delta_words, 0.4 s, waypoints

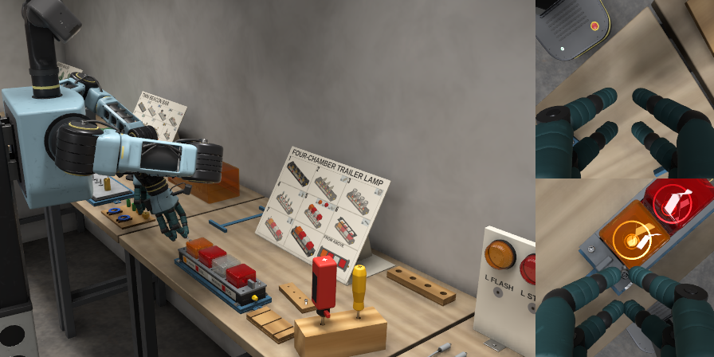R -254 707 1573, 36 93 -3, -9 0 -100, 6, tips 18 -11 131, 19 11 131, -19 6 131, -19 -8 131. L -371 695 1738, 0 100 0, 6 0 100, 13, tips 18 14 131, 19 -15 131, -19 -14 131, -19 15 131. Base. Camera 1666, 0 33 94, 100 1 0

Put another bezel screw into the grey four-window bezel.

R left 18 down 32 away 10 ccw 1 tipright 1 close 6t500502499i500496498m500498499r500502499 L right 0 tipaway 0 close 1t500501500i500500500m500500500r500499500 B500500500
